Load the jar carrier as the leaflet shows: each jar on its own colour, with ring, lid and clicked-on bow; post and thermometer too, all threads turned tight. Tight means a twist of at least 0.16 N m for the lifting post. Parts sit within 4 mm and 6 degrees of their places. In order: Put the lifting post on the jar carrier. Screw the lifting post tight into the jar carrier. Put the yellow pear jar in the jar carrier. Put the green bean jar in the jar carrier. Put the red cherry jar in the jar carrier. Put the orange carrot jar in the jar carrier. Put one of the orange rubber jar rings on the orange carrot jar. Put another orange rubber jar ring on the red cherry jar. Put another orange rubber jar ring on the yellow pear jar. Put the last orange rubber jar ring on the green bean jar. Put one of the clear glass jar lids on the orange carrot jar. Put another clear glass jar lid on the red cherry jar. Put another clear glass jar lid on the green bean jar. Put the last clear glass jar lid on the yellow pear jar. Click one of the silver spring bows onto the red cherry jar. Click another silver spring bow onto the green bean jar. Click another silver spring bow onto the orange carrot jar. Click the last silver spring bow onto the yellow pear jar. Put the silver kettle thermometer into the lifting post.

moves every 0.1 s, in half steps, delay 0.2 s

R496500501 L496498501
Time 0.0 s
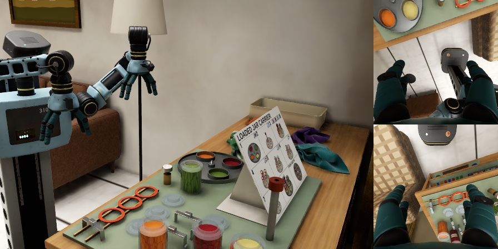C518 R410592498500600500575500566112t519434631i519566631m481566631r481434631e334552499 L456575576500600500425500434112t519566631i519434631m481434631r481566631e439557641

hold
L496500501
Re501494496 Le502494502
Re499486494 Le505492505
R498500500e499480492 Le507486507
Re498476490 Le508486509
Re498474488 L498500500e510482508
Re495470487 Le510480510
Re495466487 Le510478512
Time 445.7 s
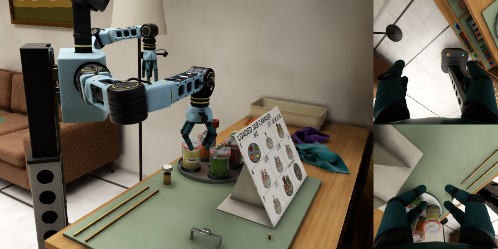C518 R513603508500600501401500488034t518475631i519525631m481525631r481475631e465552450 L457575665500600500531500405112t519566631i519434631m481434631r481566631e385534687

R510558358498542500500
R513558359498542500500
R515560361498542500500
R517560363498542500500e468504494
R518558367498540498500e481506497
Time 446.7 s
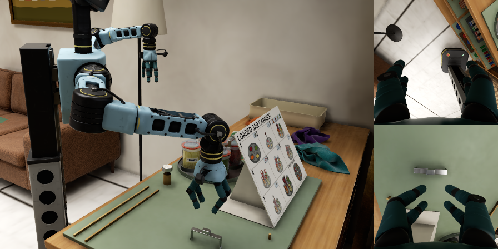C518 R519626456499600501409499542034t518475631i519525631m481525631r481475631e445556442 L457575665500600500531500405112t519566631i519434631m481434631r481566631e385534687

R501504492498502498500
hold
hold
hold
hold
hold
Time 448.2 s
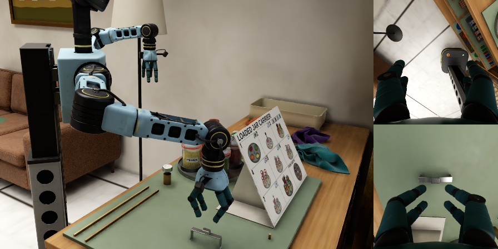C518 R520628452500600500411500545034t518475631i519525631m481525631r481475631e446556442 L457575665500600500531500405112t519566631i519434631m481434631r481566631e385534687

R498548498
R496544501
R496534501
R498520500
hold
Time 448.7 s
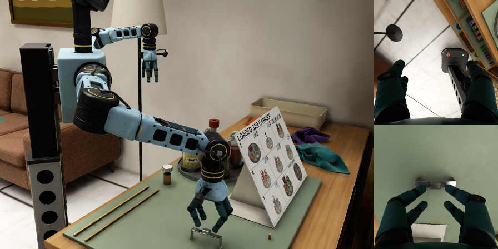C518 R520636452500600500410500544034t518475631i519525631m481525631r481475631e448556443 L457575665500600500531500405112t519566631i519434631m481434631r481566631e385534687

hold
Rt500505500i500494500m500495500r500506500
Rt500511500i500488500m500489500r500512500
Rt500512500m500489500
Rt500506498i500490497m500491497r500509497
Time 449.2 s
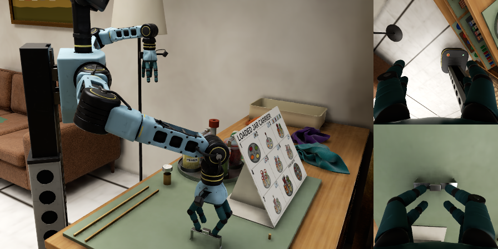C518 R520638452500600500410500545031t518477631i519524631m481523631r481477631e449556443 L457575665500600500531500405112t519566631i519434631m481434631r481566631e385534687

Rt500510495i500483493m500484493r500515493
Rt500515493i500476488m500479489r500521489
Rt500514494i500478490m500483492r500517492
Rt500516494i500477490m500487494r500513494
hold
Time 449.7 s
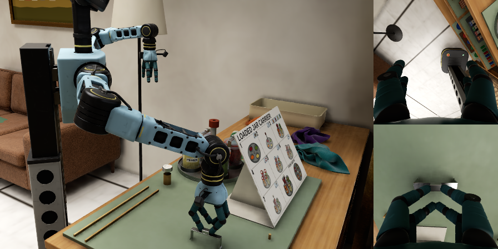C518 R520638452500600500410500545016t518484630i519516630m481505627r481494627e449556443 L457575665500600500531500405112t519566631i519434631m481434631r481566631e385534687

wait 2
R496488503
R496476509500498500500
R495464527500490500500
R491458552500480500500i500475489r500513493
R487454584500468500500
R483448609500460500500
R482446625500454500500
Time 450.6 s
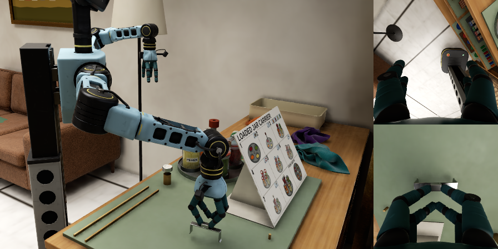C518 R519634455500600500409500541016t518484630i519517630m481505627r481494627e447556442 L457575664500600500531500405112t519566631i519434631m481434631r481566631e385534687

R482444633502450500500
R481444638502448500500
R479444640502448502500
R479446640500448502500
R479446640500448502500
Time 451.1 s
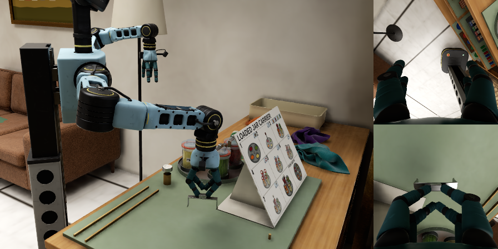C518 R516623479501600500401501511016t518484630i519516631m481505627r481494627e450555443 L457575665500600500531500405112t519566631i519434631m481434631r481566631e385534687

R481448640502448500500
R479450640502448500500e583488544 Le498500500
R479452640502448500500
R479452638500448502500
R481454638500450502500
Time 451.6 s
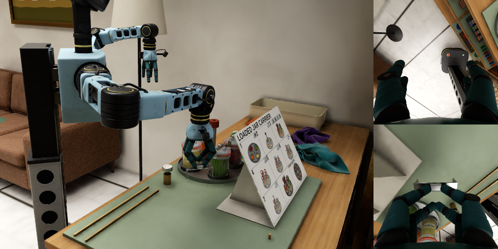C518 R513613507501600500403500476016t518484630i519516631m481505627r481494627e463555449 L457575665500600500531500405112t519566631i519434631m481434631r481566631e385534687

R479458638502450502500
R481462638502450500500
R479466638502448500500e582480603
R479472638502448500500e575480610
R481482638502448500500e566480614
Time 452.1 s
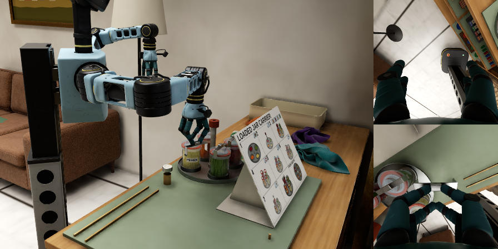C518 R509604534500600499417500444016t518484630i519516631m481505627r481494627e481551463 L457575665500600500531500405112t519566631i519434631m481434631r481566631e385534687

R480500626502454500500e553488610
R483518609502460500500
R487534576502472500500
R494540544
R497532517504492499500
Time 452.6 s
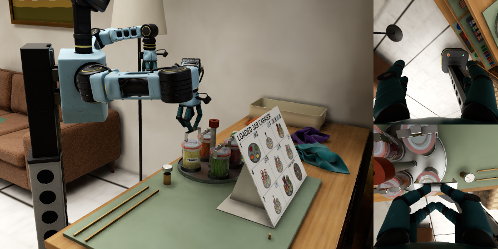C518 R505602561500600499441499419016t518484630i519516631m481505627r481494627e494547485 L457575665500600500531500405112t519566631i519434631m481434631r481566631e385535686

hold
hold
hold
Rt500514495i500475488
hold
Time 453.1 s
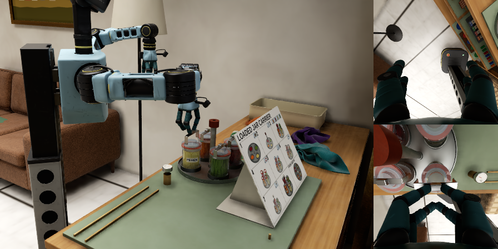C518 R505607566500600500447500415016t518484630i519516631m481505627r481494627e496550490 L457575665500600500531500405112t519566631i519434631m481434631r481566631e385535686

hold
hold
hold
R499500496
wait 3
R497512496
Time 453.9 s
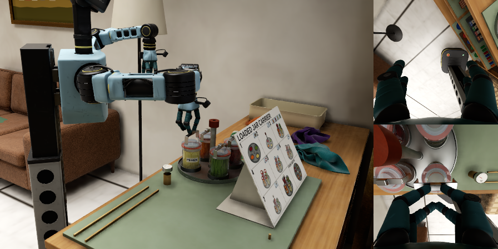C518 R505607566500600500447500415016t518484630i519516631m481505627r481494627e496550490 L457575665500600500531500405112t519566631i519434631m481434631r481566631e385535686

R496524499498500502500
R496532499
R498532498
R500526498
R500524498
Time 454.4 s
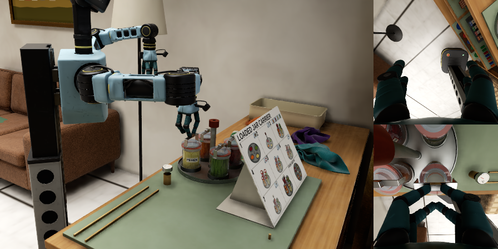C518 R505611566499600499447499415016t518484630i519516631m481505627r481494627e496551490 L457575665500600500531500405112t519566631i519434631m481434631r481566631e385535686

R498520498
R498518498
R497522496
R498524498
Rt500516494i500476489
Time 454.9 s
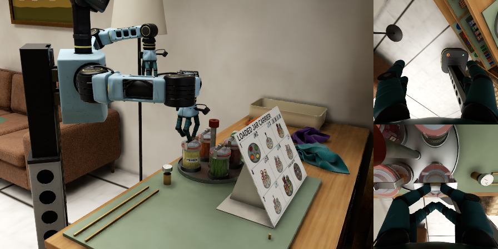C518 R505614566500600500447500415016t518484630i519516630m481505627r481494627e496553491 L457575665500600500531500405112t519566631i519434631m481434631r481566631e385535686

R497520496
R497514496
R497506496
R497500496
R497494496
hold
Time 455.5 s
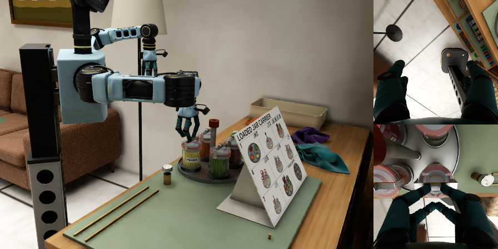C518 R505614566501600499447500415016t518484630i519516630m481505627r481494627e496553491 L457576665500600500531500405112t519566631i519434631m481434631r481566631e385534686

hold
hold
hold
hold
hold
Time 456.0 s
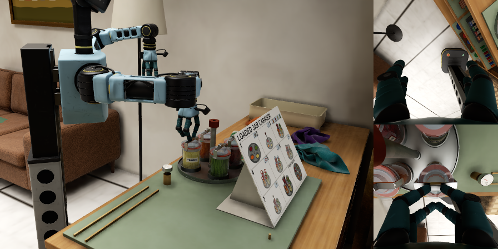C518 R505614566499600499447499415016t518484630i519516631m481505627r481494627e496553490 L457575665500600500531500405112t519566631i519434631m481434631r481566631e385535686

hold
Rt500508497i500487495m500493497r500507497
Rt500500499i500501500m500501500r500501500
Rt500498500i500502500m500502500r500498500
Rt500496500i500504500m500504500r500496500
Rt500493500i500508500m500511501r500488501
Rt500492500i500506500m500513502r500486502
Rt500496501m500513503r500487503
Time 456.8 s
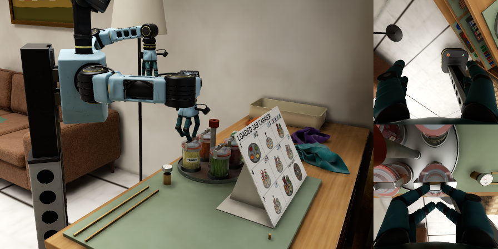C518 R505614566499600500447499415023t518480631i519519631m481509627r481491628e496553490 L457575665500600500531500405112t519566631i519434631m481434631r481566631e385535686

Rm500509502
Ri500501500r500495501
Rm500503501r500497501
hold
hold
R497480494500502500500m500501500r500499500
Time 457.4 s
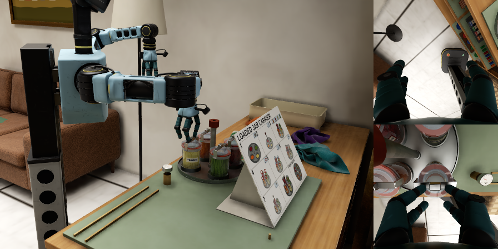C518 R505614566499600500447499415034t518475631i519525631m481524631r481476631e496553490 L457575665500600500531500405112t519566631i519434631m481434631r481566631e385535686

R494460489500506500500t500498500i500502500m500503500r500497500
R485450472500518500500e490476469
R473456452500534500500m500502500r500498500e483478450
R460482424500552498500e470486426
R447512402500566500500
R441542391500574500500
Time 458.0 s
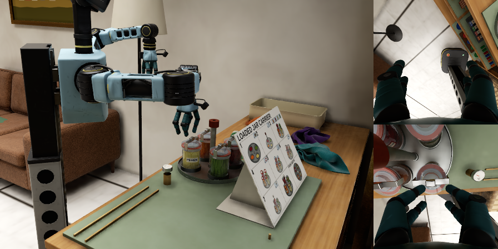C518 R503607563500600500441500419037t518473631i519526631m481527631r481473631e495550487 L457575665500600500531500405112t519566631i519434631m481434631r481566631e385534687

R441558387500578500500
R444568394500574500500
R448570404500566502500
R458562426500552502500
R468548449498536502500
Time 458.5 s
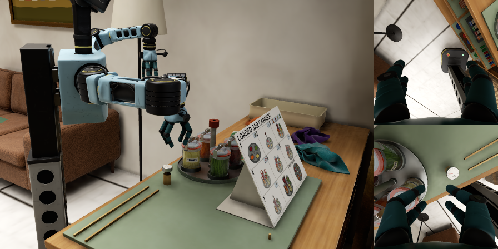C518 R493614543501600501410501456037t518473631i519527631m481527631r481473631e484553466 L457575665500600500531500405112t519566631i519434631m481434631r481566631e385535686

R480530471498520500500
hold
hold
hold
hold
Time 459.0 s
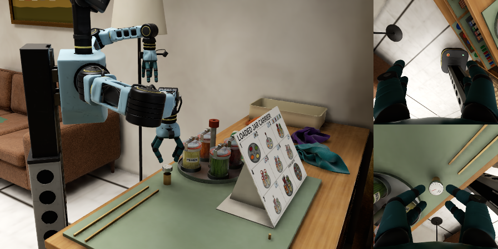C518 R487623532500600501402501480037t518473631i519527631m481527631r481473631e476557457 L457575665500600500531500405112t519566631i519434631m481434631r481566631e385535686

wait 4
R500500500
hold
hold
hold
R498510498
R498522498500500502500
R498538498
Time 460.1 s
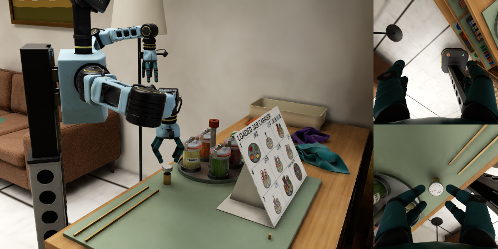C518 R487623532500600500402500480037t518473631i519527631m481527631r481473631e476557458 L457575665500600500531500405112t519566631i519434631m481434631r481566631e385535686

R498544498
R498542498
R498532498
R498518498
hold
